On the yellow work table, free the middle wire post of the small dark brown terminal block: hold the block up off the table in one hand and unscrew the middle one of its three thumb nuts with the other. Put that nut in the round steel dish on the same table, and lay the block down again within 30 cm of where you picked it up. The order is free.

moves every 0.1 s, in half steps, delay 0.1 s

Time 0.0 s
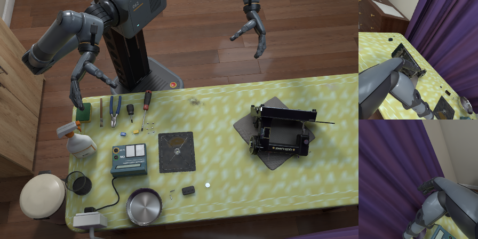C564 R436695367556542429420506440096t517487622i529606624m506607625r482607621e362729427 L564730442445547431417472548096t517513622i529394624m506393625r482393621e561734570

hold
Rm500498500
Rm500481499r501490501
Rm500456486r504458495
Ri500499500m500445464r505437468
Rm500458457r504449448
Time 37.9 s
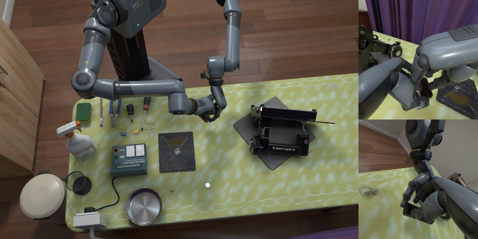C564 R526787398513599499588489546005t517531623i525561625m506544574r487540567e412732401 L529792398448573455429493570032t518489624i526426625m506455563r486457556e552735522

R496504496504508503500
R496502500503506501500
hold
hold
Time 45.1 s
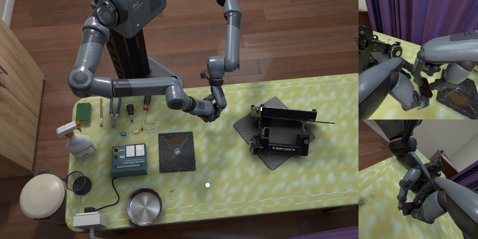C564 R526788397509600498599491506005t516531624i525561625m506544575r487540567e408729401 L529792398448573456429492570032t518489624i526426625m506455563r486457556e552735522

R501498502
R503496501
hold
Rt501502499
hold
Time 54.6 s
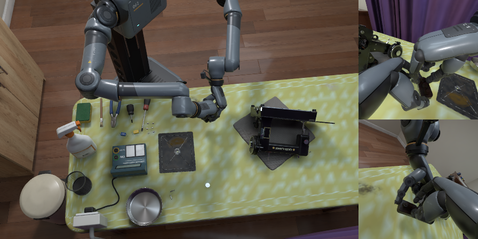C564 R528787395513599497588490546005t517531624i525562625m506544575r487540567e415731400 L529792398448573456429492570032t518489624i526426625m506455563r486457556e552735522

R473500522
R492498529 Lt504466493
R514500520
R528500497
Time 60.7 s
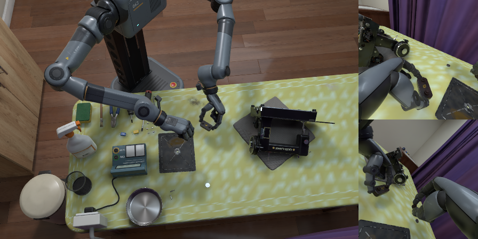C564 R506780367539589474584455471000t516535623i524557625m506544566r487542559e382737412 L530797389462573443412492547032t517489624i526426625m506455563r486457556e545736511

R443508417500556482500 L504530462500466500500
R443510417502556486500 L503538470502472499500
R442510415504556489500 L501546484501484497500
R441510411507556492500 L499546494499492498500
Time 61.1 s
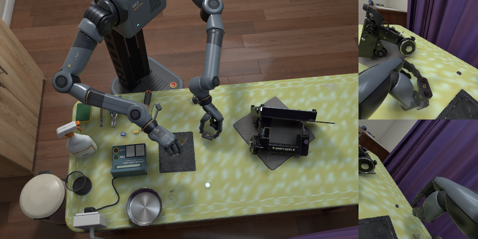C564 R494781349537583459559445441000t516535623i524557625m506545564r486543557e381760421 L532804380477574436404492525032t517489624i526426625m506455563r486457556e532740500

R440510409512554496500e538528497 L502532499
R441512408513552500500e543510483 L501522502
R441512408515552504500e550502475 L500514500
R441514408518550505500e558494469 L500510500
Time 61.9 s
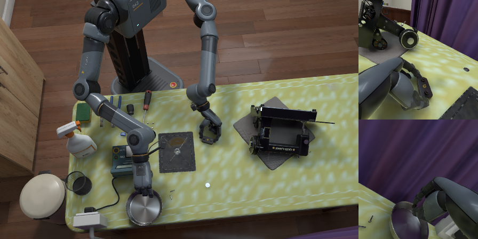C564 R466788307502593463496463407000t516535623i524557625m506545564r486543557e406763412 L532813379480573435403493522032t518489624i526426625m506455563r486457556e527744498

R474572461511520504500
R490578485504508503500
R496564497501504502500
R501544502t503506499
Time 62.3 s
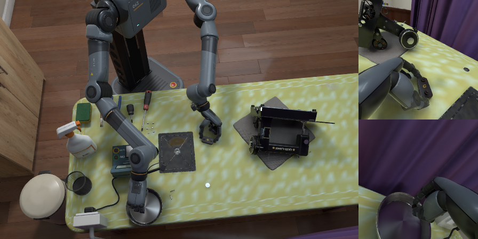C564 R461800300496595469485469406000t516535623i524557625m506545564r486543557e414763411 L532813379480573435403493522032t518489624i526426625m506455563r486457556e527744498

R501526502t503504499i499495498m500500501r500499501
R501512502i499496499m500499503r500499502
Rr500499503
Rm500499503
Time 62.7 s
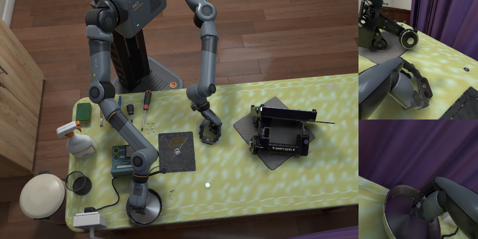C564 R461807300495595469484469406000t517534624i524557625m506545565r487542558e416765412 L532813379480573435403493522032t518489624i526426625m506455563r486457556e527744498

hold
hold
R500504500
R500508500t501504499m500500501r500499501
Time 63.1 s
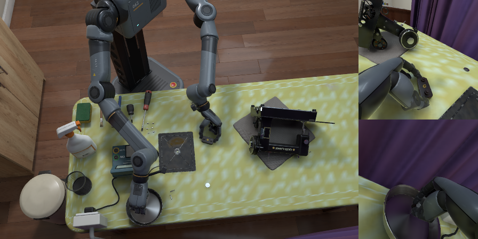C564 R461807300495595469484469406000t518535623i524558625m506544568r487542560e416765412 L532813379480573435403493522032t518489624i526426625m506455563r486457556e527744498

R503508501
R503508501
R500512500
R500500500t501505499i499493497m500500499 L500500500
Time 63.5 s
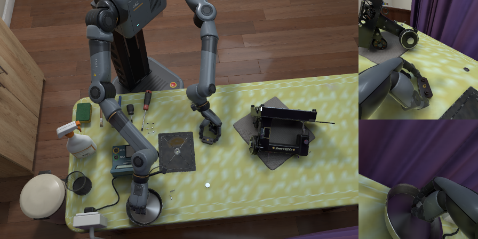C564 R462808300495595469484469406000t517535623i524558625m506544569r487541561e416765412 L532813379480573435403493522032t518489624i526426625m506455563r486457556e527744498

Ri499492497r500501499
R499500498m500501498
Ri500494498
Rr500500499
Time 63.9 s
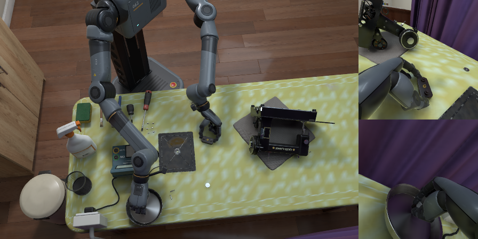C564 R462808300495595469484469406000t517534624i524557625m506545567r487542560e416765412 L532813379480573435403493522032t518489624i526426625m506455563r486457556e527744498

hold
Rt501504499i500496499 Lt503478497i498521495
Rt500501500i500499500 Lt501495500i500505499
Rt500499500i500501500r500500501 Lt500501500i500499500
Rt500498500i500501500 Lt500501500i500499500
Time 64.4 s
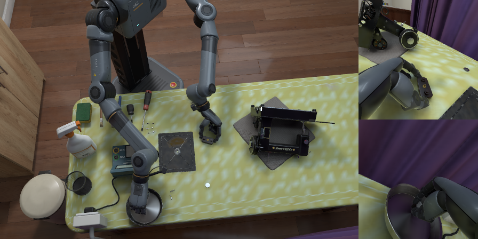C564 R462808300495595469484469406000t517534624i524558625m506545567r487542559e416765412 L532813379480573435403493522033t517490624i526425625m506455563r486457556e527744498

Rt500497500i500501499 Lt500502500i500499500
Rt500496500i500502499 Lt500502500i500498500
Rt500492500i501507499m500500502r500500502 Lt500505500i501492500m500501503r500501503
Rt500491500i501506500m500499505r500499504 Lt500507500i501489500m500500506r500501505
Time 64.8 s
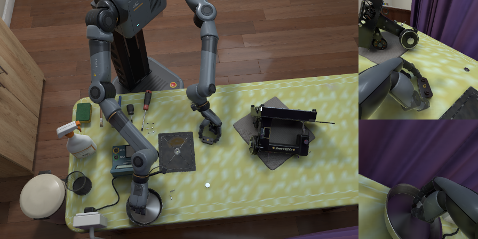C564 R461808300495595469484469406003t517533623i525560625m506545567r487542560e416765412 L532813379480574435403493522037t518492624i526423625m506455563r486457556e527744498

Rt500491501m500500505r500499505 Lt500504500i501492500m500500506r500501505
Rt500492501m500500505r500499504 Lt499500500m500500506r500501505
R500500500t499493501m500500504 L501498502m500500505r500501505
R500490500t499493501 L502490504t500498500m500501505r500501505
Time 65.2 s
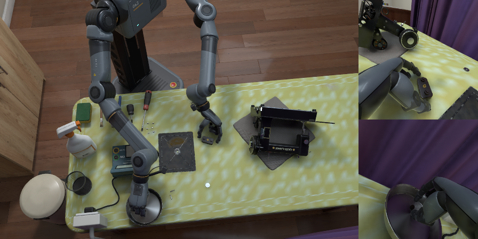C564 R461808300495595469484469406011t517528623i525565624m506544572r487541565e416765412 L532813379480573435403493522047t517497624i527413625m506455570r487459562e527744498

R501472502r500500501 L505476511
R501446502t500501500 L506458521t500499500
R499426507496500502500t500504500 L510442533
R496414524487500502500t500505500 L513432545
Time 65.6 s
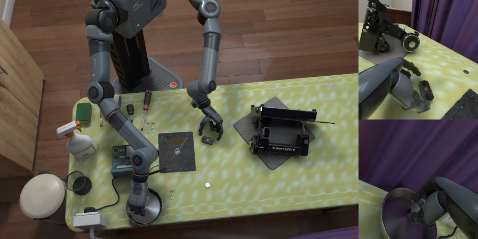C564 R461802300495595470484469406016t516522624i525565624m506544575r487540566e415764412 L533808382480573435403493522044t517495624i527413625m506456575r487460567e532741501

R492416542476500505500 L516428555
R486428563463500507500 L516428559
R484440577457500508500e416516533 L517430556
R486452576457500508500e426510532 L515438553
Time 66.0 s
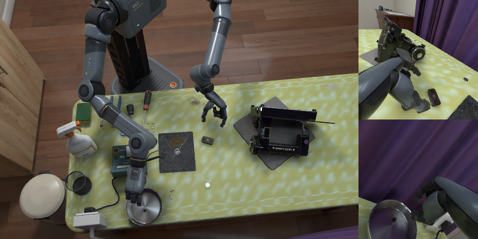C564 R459784308492588453485452413012t517527624i525565624m506544575r487540567e402766415 L536792393481573435403493521044t517495624i527413625m506456575r487460567e546732511

R489462563463500507500 L512450543
R493476544476500505500 L510466529
R496488524486500503500 L507480514
L503492505
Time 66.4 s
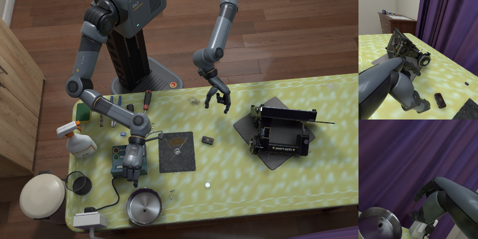C564 R456774321488572431488430429011t517527624i525565624m506544575r487540567e390767421 L539781403480573435403493521044t517495624i527413625m506456575r487460567e553725520

R498500501498500501500
R500500500
hold
hold
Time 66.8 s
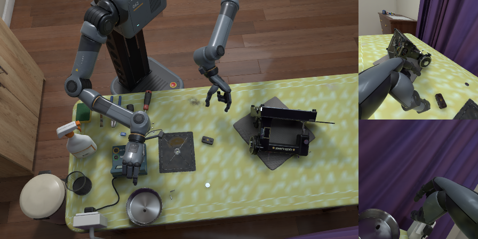C564 R456773322488570429488428431011t517527624i525565624m506544575r487540567e389767421 L539780403480574435403493522044t517495624i527413625m506456575r487460567e553724521

hold
hold
hold
hold
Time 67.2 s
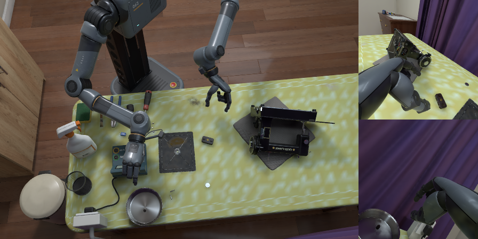C564 R456773322488570429488428431011t517527624i525565624m506544575r487540567e389767421 L539780403480574435403493522044t517495624i527413625m506456575r487460567e553724521

hold
hold
hold
hold
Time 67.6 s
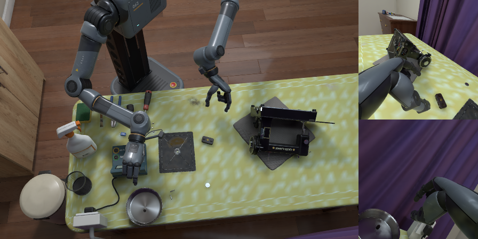C564 R456773322488570429488428431011t517527624i525565624m506544575r487540567e389767421 L539780403480574435403493522044t517495624i527413625m506456575r487460567e553724521

done
